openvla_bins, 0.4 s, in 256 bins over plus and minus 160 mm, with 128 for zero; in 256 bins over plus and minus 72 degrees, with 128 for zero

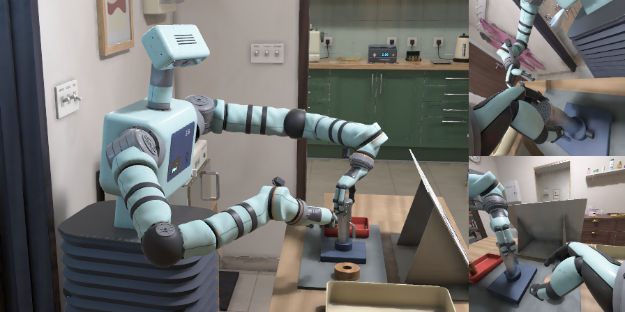R 217 173 1706, 18 44 88, 98 -1 -19, 25, tips 13 13 104, 12 65 105, 5 37 62. L 297 140 1835, 1 97 24, 65 -19 74, 35, tips 15 -15 104, 20 -64 106, 2 -62 106. Camera 729, -1 -97 -24

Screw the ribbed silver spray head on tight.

128 128 128 128 128 128 81 128 128 128 128 128 128 128 128 128 128 126 127 128 129 128 224 126 138 128 127 117 128 128 115 128
